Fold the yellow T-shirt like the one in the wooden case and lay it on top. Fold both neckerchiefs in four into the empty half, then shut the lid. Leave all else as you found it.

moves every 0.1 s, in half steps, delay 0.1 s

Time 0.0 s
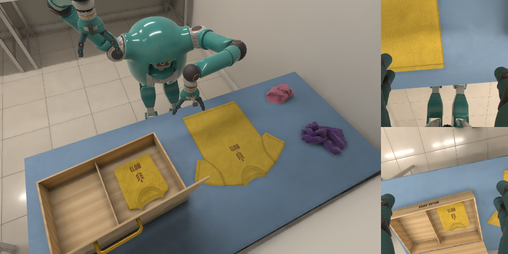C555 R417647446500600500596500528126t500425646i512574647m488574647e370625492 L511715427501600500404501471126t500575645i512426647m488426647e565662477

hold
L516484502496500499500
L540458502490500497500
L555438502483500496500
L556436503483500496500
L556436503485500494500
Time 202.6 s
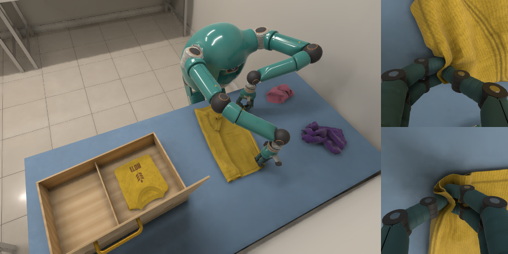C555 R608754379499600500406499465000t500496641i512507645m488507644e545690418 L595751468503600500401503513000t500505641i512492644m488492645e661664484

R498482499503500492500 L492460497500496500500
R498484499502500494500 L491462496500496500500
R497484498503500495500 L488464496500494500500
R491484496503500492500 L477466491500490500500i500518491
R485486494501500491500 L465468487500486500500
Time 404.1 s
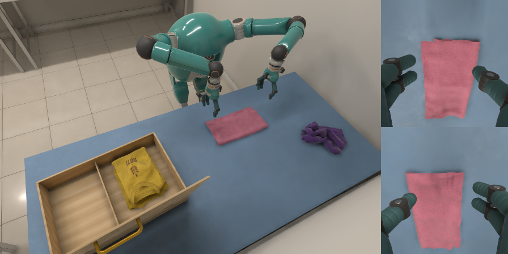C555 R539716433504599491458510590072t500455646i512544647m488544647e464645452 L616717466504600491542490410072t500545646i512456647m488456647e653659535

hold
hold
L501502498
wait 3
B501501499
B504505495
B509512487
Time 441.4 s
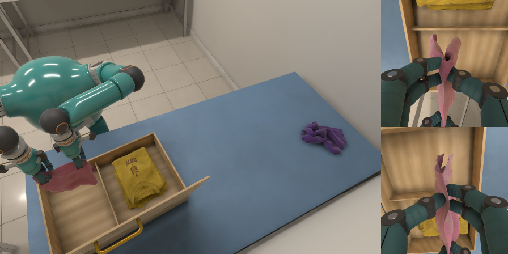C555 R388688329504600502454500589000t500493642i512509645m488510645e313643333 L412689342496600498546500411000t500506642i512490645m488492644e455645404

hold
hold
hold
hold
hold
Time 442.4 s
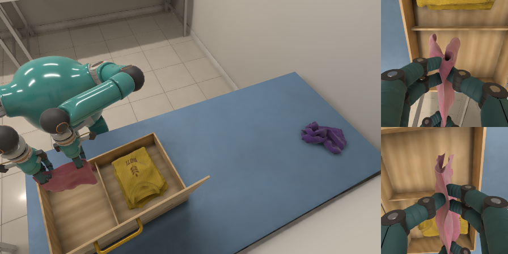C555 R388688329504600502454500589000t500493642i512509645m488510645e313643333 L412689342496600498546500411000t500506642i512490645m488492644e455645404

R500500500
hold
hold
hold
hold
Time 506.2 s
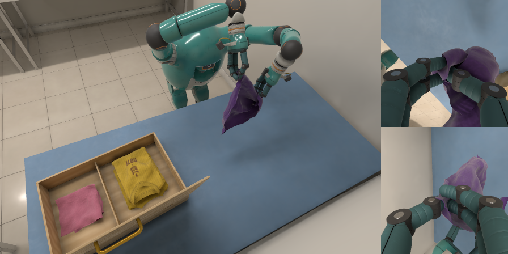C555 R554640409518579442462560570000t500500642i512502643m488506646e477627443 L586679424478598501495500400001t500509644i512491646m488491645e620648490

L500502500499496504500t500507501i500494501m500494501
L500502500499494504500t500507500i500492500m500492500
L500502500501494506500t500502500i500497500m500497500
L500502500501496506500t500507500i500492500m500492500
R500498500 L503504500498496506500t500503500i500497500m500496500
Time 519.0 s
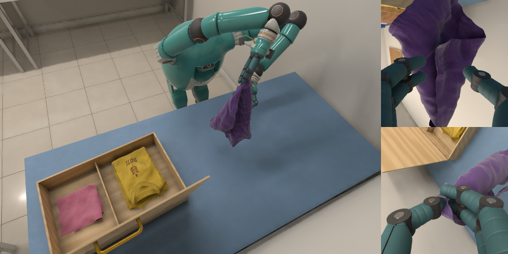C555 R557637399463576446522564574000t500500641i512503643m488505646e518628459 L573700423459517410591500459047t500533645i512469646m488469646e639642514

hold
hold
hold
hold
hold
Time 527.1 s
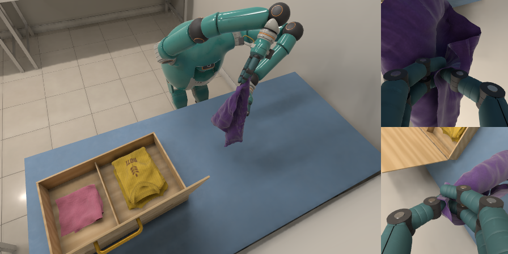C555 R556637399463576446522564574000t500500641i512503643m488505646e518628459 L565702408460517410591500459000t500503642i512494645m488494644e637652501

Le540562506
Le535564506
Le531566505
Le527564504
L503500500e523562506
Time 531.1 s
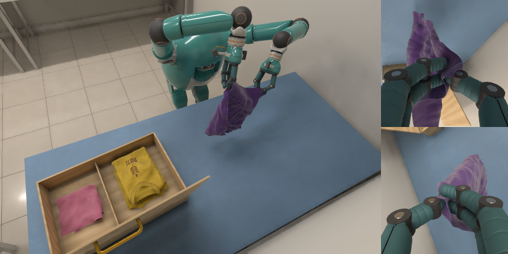C555 R546652409496590458485542590000t500500641i512502643m488504645e478624446 L594683433477580444565470430000t500503642i512495644m488495644e651655523

R497520510507486497500 L516476516513506482500
R499520509507486497500m500481489 L516478516513506482500
R499520512507488497500 L516478516513506482500
R498518513507488497500e483514486 L514476515513506482500
R499518512507488497500e486518482 L512478514512504484500
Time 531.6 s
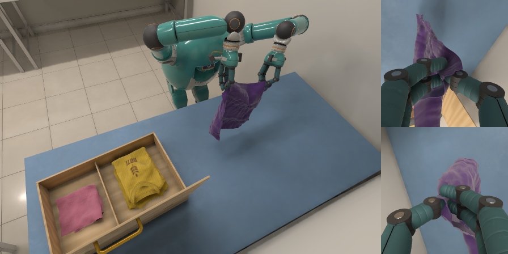C555 R545658412504593463475537590000t500500641i512502643m488504645e473628442 L598676438488589455555469423000t500503642i512495644m488495644e647649520

R499518509507490497500e490518483 L511480513510504485500
R500518510506490499500e490516486 L511480513510504485500
R500516510506490499500 L511480513509504487500
R499514509506490499500 L509482511509504487500
R500514507506490499500 L509484511508504489500
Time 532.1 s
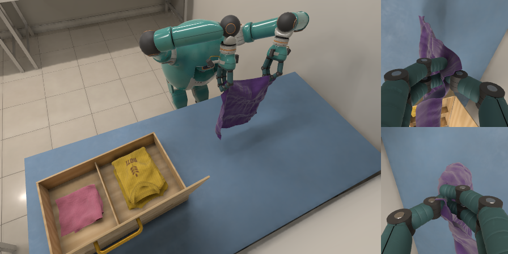C555 R545662415508594468467533589000t500500641i512502643m488504645e470632439 L601671441498593464548469418000t500503642i512495644m488495644e644645518

R500512507504492498500 L509484509505504489500
R500512507504494498500 L507488507505504489500
R500510507504494498500 L507488507507504490500
R501510506503494500500 L505490506506502492500
R499508504503494500500 L504492505505502493500
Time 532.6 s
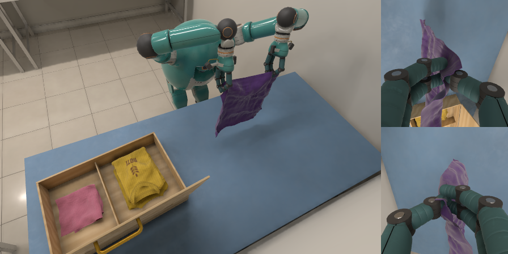C555 R545665417511595472462530587000t500500641i512502643m488504645e468634438 L604667444505595469543470415000t500503642i512496644m488495644e641642517

R500506503 L504492505503502495500
R500504503 L502494504502500497500e493490503
R502502501500498500500 L502498501501500498500
R500500500
hold
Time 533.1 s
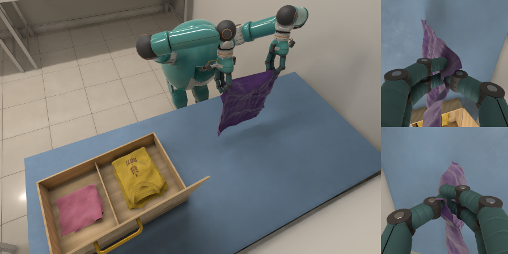C555 R545666417512595473460530587000t500500641i512502643m488504645e468635437 L604666444508595471541470414000t500503642i512496644m488495644e640641517

hold
hold
hold
hold
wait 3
R497502508 L497504508
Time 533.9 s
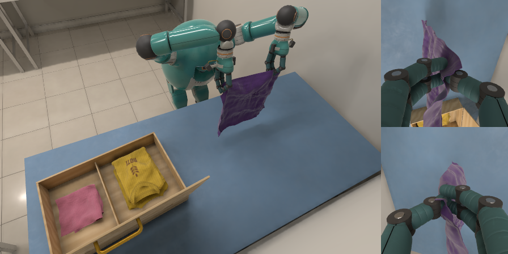C555 R545666417512595473460530587000t500500641i512502643m488504645e467635437 L604666444508595471541470414000t500503642i512496644m488495644e640641517

R492506514503500500500 L493508513503500500500
R490508520 L490510520
R489512526503500500500 L487514525503500500500
R486514534506500499500 L487518532503500500500
R482516536 L484520536504500501500
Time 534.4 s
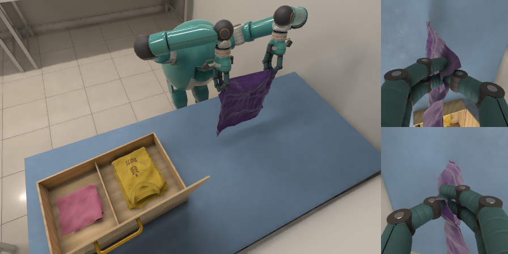C555 R543668423513596475461528588000t500500641i512502643m488504645e464635438 L602669449508596473541472413000t500503642i512496644m488495644e642641519

R480518538504500501500e482514494 L482522539504500501500
R482518539507500500500e483514493 L482524539504500501500
R484522536507498500500 L484524536506500502500
R486524534506498502500 L486526534506500502500
R487526528506500502500 L487528528506500502500
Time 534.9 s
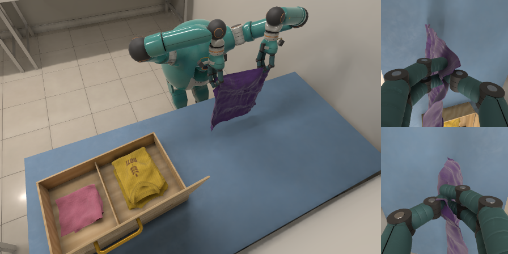C555 R538674433513597479460524589000t500500641i512502643m488504645e459638437 L598675460507597477541476412000t500503642i512496644m488495644e644643523

R489522522506500502500 L489524522506502502500e504502508
R491518516506500502500 L493518517506502502500e503500507
R493514513 L495514514503500502500e502502504
R498508506 Le504502505
L499502502
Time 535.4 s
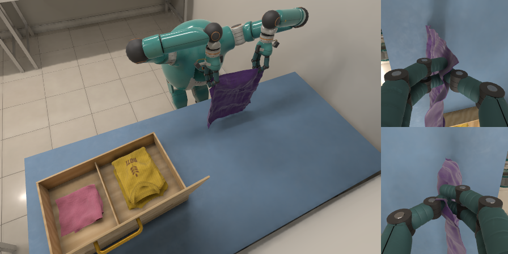C555 R536679438511598483460520590000t500500641i512502643m488504645e457639436 L595681465506598480541480411000t500503642i512496644m488495644e646643525

hold
hold
hold
hold
hold
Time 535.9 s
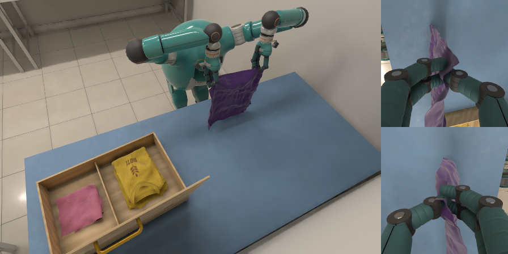C555 R536679438511598483460520590000t500500641i512502643m488504645e457639436 L595681465505598480541480411000t500503642i512496644m488495644e646643524

hold
R502504497 L502504494
R504508491502500501500 L505508489503500500500
R506512485 L508512486
R508514481502498501500 L508514481502500501500
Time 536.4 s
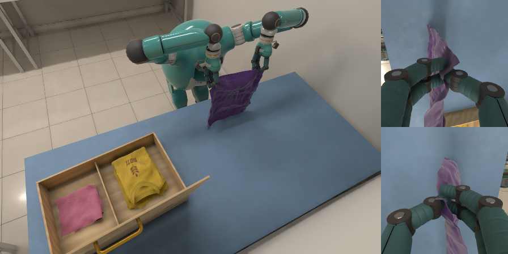C555 R536680436511598484460519590000t500500641i512502643m488504645e458640436 L596682463506598481541481411000t500503642i512496644m488495644e646644523

R511518478502498501500 L511518478502500501500
R510520475502500501500 L513520475502500501500
R511522471503500502500 L513522472503500502500
R513524468504500501500 L513524468504500501500
R517526466 L516526464
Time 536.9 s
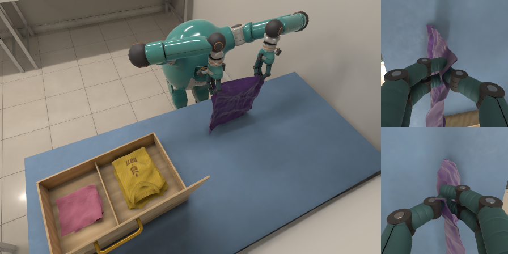C555 R539685430509599486460516590000t500500641i512502643m488504645e461643433 L599687457504599484541483410000t500503642i512496643m488495644e646647519

R516528464502500501500 L516528464502500501500
R517530463 L518530461e497510483
R519530460 L520530458
R519530457 L520528458
R520530455e519510491 L520530455
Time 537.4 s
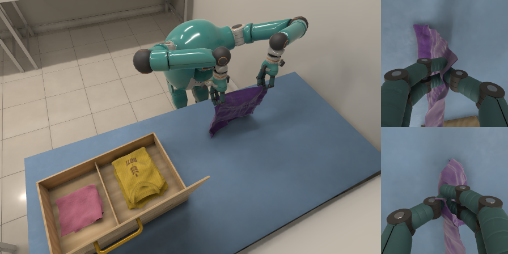C555 R544693419509599488460515590000t500500641i512502643m488504645e466647429 L604695446503599485541485410000t500503642i512496643m488495644e645651513

R521532453 L521532453
R521532453 L521532453
R520534455 L523532455
R520532455 L523534455
R521532453 L520532455
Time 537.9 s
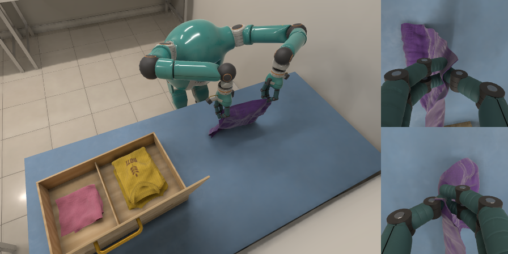C555 R550702407509599488460515590000t500500641i512502643m488504645e472652426 L609704434503599485541485410000t500503642i512496643m488495644e643657506

R520532455 L520530455e487512473
R519532457497500500500 L520532458498500499500
R518532461496500499500 L519532460
R517532463497498498500 L517532463497500498500
R514530463497500498500 L516530464
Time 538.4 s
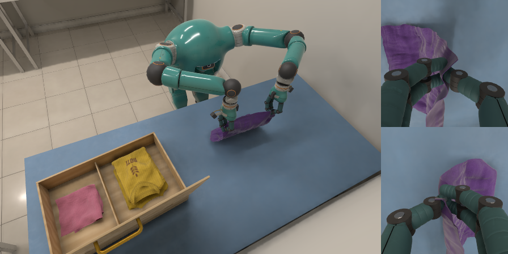C555 R555711395509599486460516590000t500500641i512502643m488504645e478657423 L615713422504599485541484410000t500503642i512496643m488495644e640662499

R514528466 L514528466496500499500
R515526469498500499500 L515526469
R514522473497498498500 L513522472497500498500
R510520475 L511520474
R508518479 L511518478498498499500
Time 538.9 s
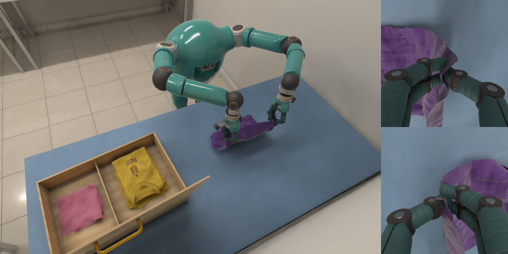C555 R559718386511598484460519590000t500500641i512502643m488504645e483661422 L619720413505598482541481411000t500503642i512496643m488495644e638667495

R508516481498500499500 L508516481
R508512486 L506512485498500499500
R505508489497500500500 L505510489
R503504492
L501502498
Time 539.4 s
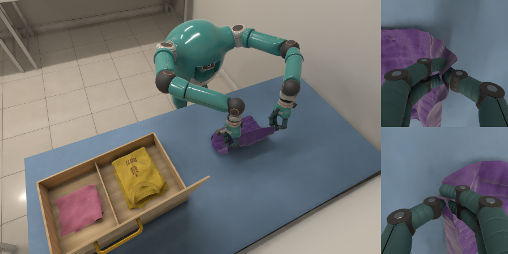C555 R561721382511598483460520589000t500500641i512502643m488504645e486663421 L621723409506598481541480411000t500503642i512496643m488495644e636669492

hold
hold
hold
R498502506503500500500 L498500506
R496502509 L496502509502500501500e505494506
R494504515503500502500 L494504515503500502500e505494506
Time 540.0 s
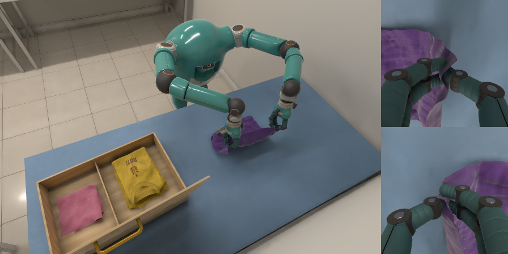C555 R561722383511598484460519590000t500500641i512502643m488504645e485663421 L620724410506598481541481411000t500503642i512496643m488495644e637668493

R490506520505500503500 L492506519504500501500e508498506
R490510525505500503500 L490508525506500502500e510500507
R489510526505500503500 L489510526506500502500e510498510
R486508530507500505500 L486508530508500503500e510498510
R486512534508500503500 L487512532508500503500e512500511
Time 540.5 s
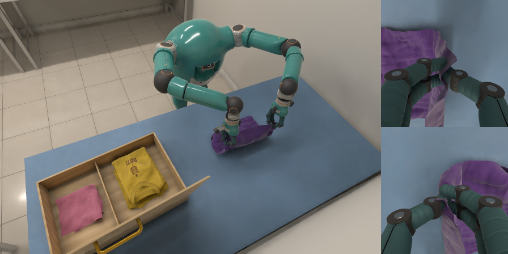C555 R558723389508599487460515590000t500500641i512502643m488504645e483663421 L618725416504599486541485410000t500503642i512496643m488495644e639668495

R486514534508498503500 L487514532506500502500e513502512
R487516532506498502500 L487516532506500502500e515502513
R487518532506500502500 L487518532e513504512
R487518532505500503500 L485518531503500502500e513504512
R489516529503500502500 L487516528505500503500e510504510
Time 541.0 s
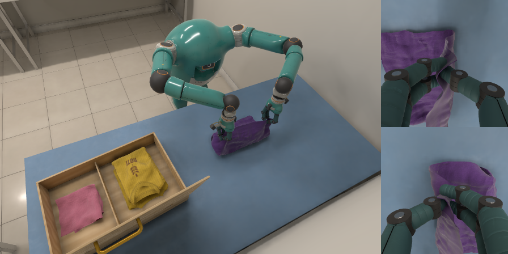C555 R554728398506600493459509591000t500500641i512502643m488504645e479663421 L614730425502600490541490410000t500503642i512496643m488495644e643669499

R489514526504500501500 L490514527506500502500e509502509
R488514523504500501500 L490514525e508502506
R490512520503500502500 L490512520503500502500e508502506
R494508515 L494508515
R496506512502500501500 L497506510
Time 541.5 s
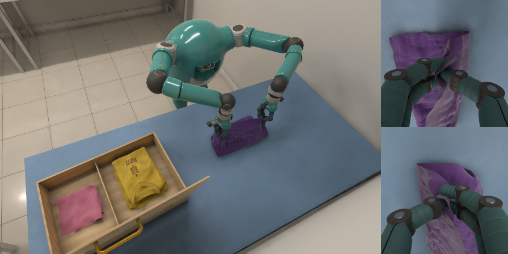C555 R551731405504600496459506591000t500500641i512502643m488504645e476664421 L611733432500600494542494409000t500503642i512496643m488495644e645669502

L498504506
hold
hold
hold
hold
R499492502 L499492502
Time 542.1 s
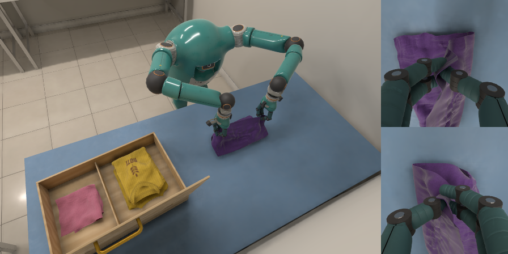C555 R551732406504600496459505591000t500500641i512502643m488504645e476664421 L611734433500600494542495409000t500503642i512496643m488495644e645669502

R498484506 L498484503
R497478508 L495476507
R494474508498498499500 L496474509498500499500
R494468508e491478509 L495470511
R495464511498500499500 L493464513498500499500e500480510
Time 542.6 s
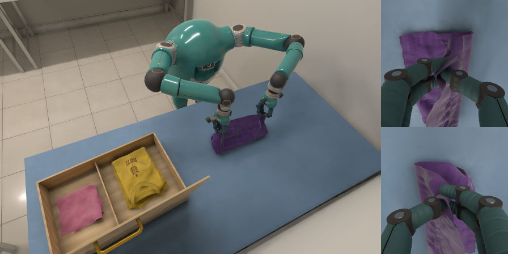C555 R550726407505600495459506591000t500500641i512502643m488504645e474660422 L610728435501600493542493409000t500503642i512496643m488495644e646667504

R492460514498500499500 L492458514498500499500e497472510
R492454514497500498500 L492452514497500500500
R492452514 L491454516497500500500
R491448516498500499500 L491448516
R489446522497500498500 L488446521497500498500
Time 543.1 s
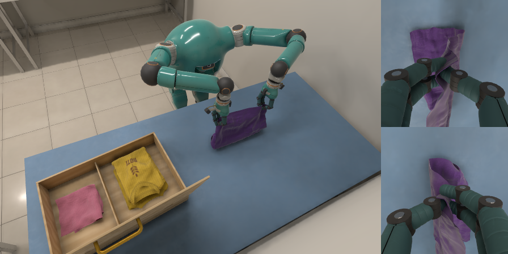C555 R548713411506600493459509591000t500500641i512502643m488504645e470654425 L607715439501600491542491410000t500503642i512496643m488495644e646660508

R486446527497500498500 L486446527497500498500
R484448533497500498500 L484448533497500498500
R486448537497500498500 L483450537494500498500e502470528
R482450539496500499500 L481450540494500498500
R483450542494500498500 L481450540497500498500
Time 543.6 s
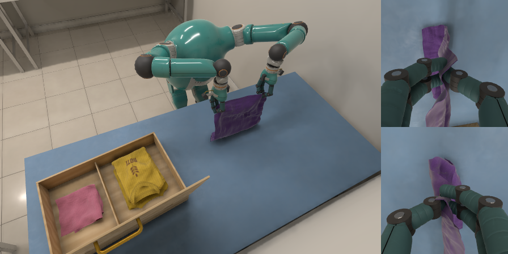C555 R544699420508599489459514590000t500500641i512502643m488504645e464648428 L603701447503599485541485410000t500503642i512496643m488495644e647653514

R482450539495500497500 L481450540497500498500
R482450539497500498500 L482450539496500499500
R483450537497500498500 L482450539494500498500
R485452538497500498500e485474521 L482454539
R483462542 L483464542498500499500
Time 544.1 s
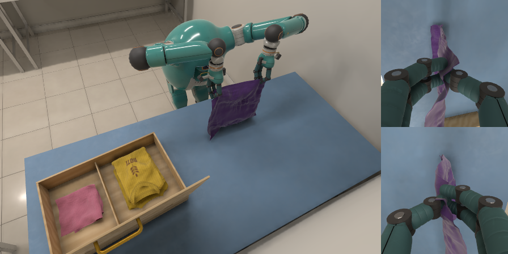C555 R539685431511598484460519590000t500500641i512502643m488504645e459642433 L598687458505598481541481411000t500503642i512496643m488495644e646647521

R480472545 L480474545e498480523
R481478543500500500500 L479478544e497480522
R481482540 L481480540
R482484539 L483484537
R486484534 L484486536
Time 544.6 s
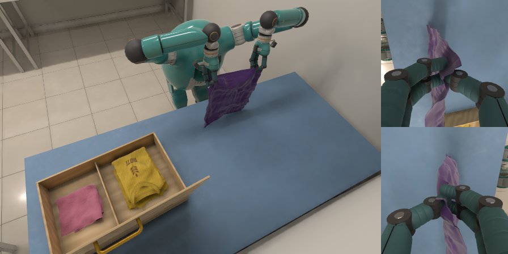C555 R534679442511598483460520589000t500500641i512502643m488504645e456639437 L593681469505598480541480411000t500503642i512496643m488495644e646643526

R489488529e500502497 L486488530
R490488525e501504496 L488488523
R490492520e499500502 L490490520
R491494516 L493494517
R496496509
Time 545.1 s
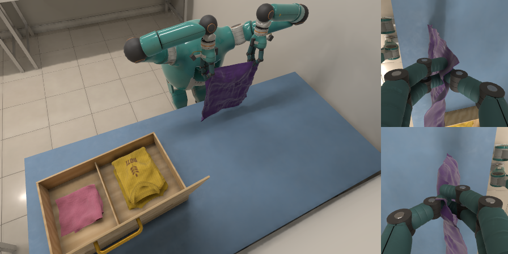C555 R531677449511598483460520589000t500500641i512502643m488504645e455639438 L590679476505598481541480411000t500503642i512496643m488495644e646641529

hold
L500500500
hold
hold
hold
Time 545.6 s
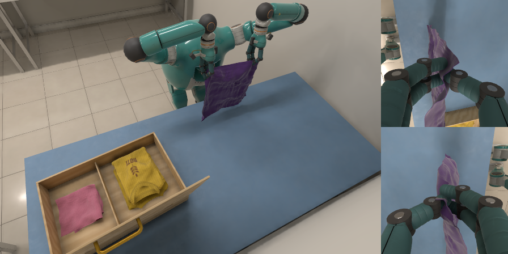C555 R530677449511598483460520590000t500500641i512502643m488504645e455638438 L590678476505598481541480411000t500503642i512496643m488495644e646641529

hold
hold
hold
hold
hold
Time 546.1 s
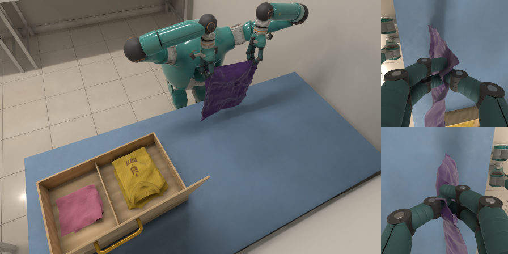C555 R530677449511598483460520590000t500500641i512502643m488504645e455638438 L590678476505598481541480411000t500503642i512496643m488495644e646641529

hold
R501504498 L501504498
R502508497 L502508494
R503512492 L503512492
R503514492 L503514492
R504518491 L504518491
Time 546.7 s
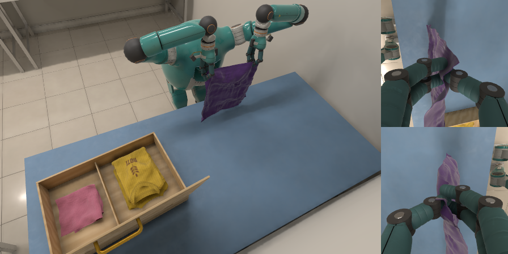C555 R531679448511598484460519590000t500500641i512502643m488504645e455639437 L591681475505598481541480411000t500503642i512496643m488495644e646642528

R504520488 L507520487
R506518485 L509518484
R510516480 L510516480
R513512475502500501500 L511512474503500500500e499502492
R514510470503500502500 L514510470504500501500
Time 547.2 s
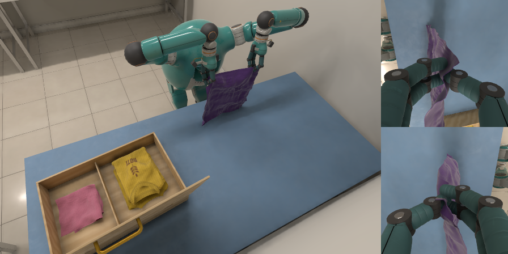C555 R533683443510598484460519590000t500500641i512502643m488504645e456642435 L593685470505598482541481411000t500503642i512496643m488495644e647644526

R513508468503500502500 L515508469503500502500
R513508468 L516508467503500502500
R514510466504500501500 L514508466503500502500
R514508466 L514508466
R514508466502500501500 L516506467503500500500
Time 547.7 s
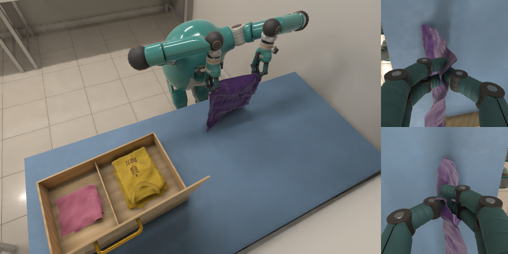C555 R537686434509599488460515590000t500500641i512502643m488504645e460645432 L597688461503599485541485410000t500503642i512496643m488495644e646647521

R516506467502498501500 L516506467504500501500
R516504467503498502500e515500496 L515506469
R513504468 L515504469502500501500
R513504472502500501500 L512504469
R513506472 L511504471502500501500e492498487
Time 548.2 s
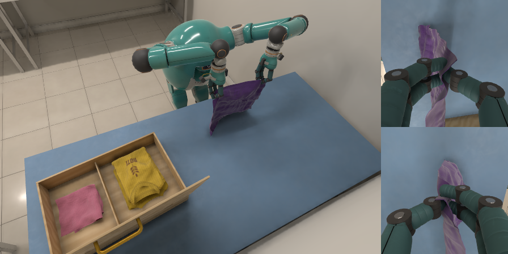C555 R541687426508599490459512590000t500500641i512502643m488504645e464646430 L601689453502599488541488410000t500503642i512496643m488495644e645649516

R511504474 L511504474
R509504477502500501500 L511502478
R508504481 L510504483502500501500
R509502484 L509502484
R507500487501500498500 L505502486
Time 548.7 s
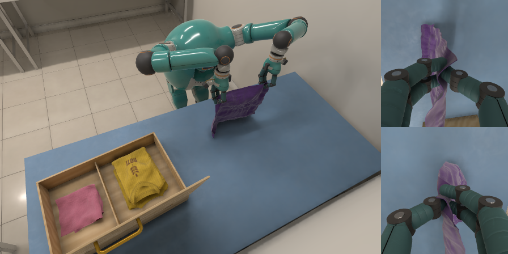C555 R544688420507599491459511591000t500500641i512502643m488504645e467647429 L604690447501599489541490410000t500503642i512496643m488495644e644649513

R504500491 L503502490
R502500494
L501500498
hold
hold
hold
